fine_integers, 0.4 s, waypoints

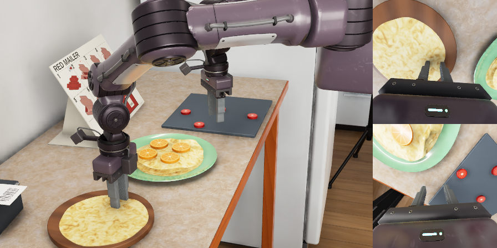R 435 -153 80, 0 0 -100, 68 -73 0, 45. L 520 259 28, 0 0 -100, -3 -100 0, 26. Base. Camera -17 1105 644, 36 -84 -41, -92 -38 -3
43483,-15286,8031,-29196,-11566,-25,4540,51996,25945,2778,-31398,455,-7,2587,0,0,0

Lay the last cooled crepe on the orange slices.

40188,-24170,7864,-29220,-11566,45,4540,51933,25889,2504,-31396,448,10,762,-6,-8,1
